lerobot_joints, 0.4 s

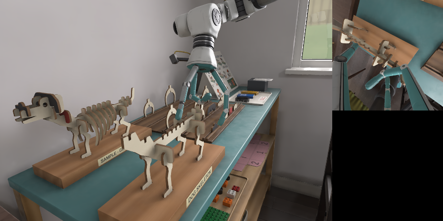R joints 74 65 -92 117 -97 58 -6, 418 -135 131, 12 35 -93, -51 -78 -36, 127, tips 0 -103 197, -39 -22 129, -54 31 200. Torso joints 458. Base. Camera 471 459 342, 6 -95 -29, -100 -4 -5
{"j1.pos": 73.8, "j2.pos": 64.5, "j3.pos": -91.6, "j4.pos": 117.5, "j5.pos": -96.9, "j6.pos": 58.2, "j7.pos": -5.9, "grip.pos": 73, "thumb_x.pos": 0.0, "thumb_y.pos": -102.6, "thumb_z.pos": 197.5, "index_x.pos": -38.8, "index_y.pos": -22.3, "index_z.pos": 128.8, "middle_x.pos": -54.3, "middle_y.pos": 31.2, "middle_z.pos": 200.0, "t1.pos": 458.1, "forward.pos": 0.0, "left.pos": 0.0, "turn_left.pos": 0.0}

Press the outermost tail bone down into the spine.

{"j1.pos": 72.1, "j2.pos": 65.1, "j3.pos": -91.7, "j4.pos": 117.0, "j5.pos": -97.2, "j6.pos": 55.3, "j7.pos": -7.0, "grip.pos": 73, "thumb_x.pos": 0.0, "thumb_y.pos": -103.0, "thumb_z.pos": 196.7, "index_x.pos": -38.0, "index_y.pos": -22.3, "index_z.pos": 123.5, "middle_x.pos": -53.9, "middle_y.pos": 30.7, "middle_z.pos": 199.7, "t1.pos": 458.1, "forward.pos": -0.1, "left.pos": 0.1, "turn_left.pos": 0.0}
